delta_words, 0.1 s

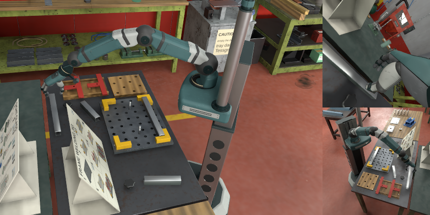R -448 1059 1410, -7 98 19, -95 -1 -31, 50, tips 15 14 125, 24 79 125, 6 79 125. Base. Camera 1196, 6 61 79, 100 -10 0

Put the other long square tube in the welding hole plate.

R left 2 near 11 tipaway 0 close 1t500500499i500500500 B500500500
